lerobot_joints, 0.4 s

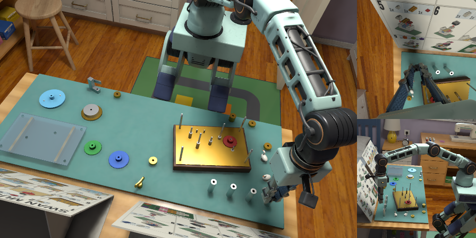R joints -22 59 6 44 -5 78 6, 644 281 130, 0 0 -100, 36 -93 0, 18. Torso joints 279. Base. Camera 980 57 772, -61 -7 -79, -22 97 9
{"j1.pos": -22.3, "j2.pos": 58.8, "j3.pos": 6.0, "j4.pos": 43.6, "j5.pos": -5.0, "j6.pos": 77.6, "j7.pos": 5.6, "grip.pos": 13, "t1.pos": 278.6, "forward.pos": 0.0, "left.pos": 0.0, "turn_left.pos": 0.0}

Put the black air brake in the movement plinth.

{"j1.pos": -18.2, "j2.pos": 42.5, "j3.pos": 9.2, "j4.pos": 69.8, "j5.pos": -6.2, "j6.pos": 68.4, "j7.pos": -7.5, "grip.pos": 0, "t1.pos": 278.6, "forward.pos": -0.1, "left.pos": -0.2, "turn_left.pos": 0.0}
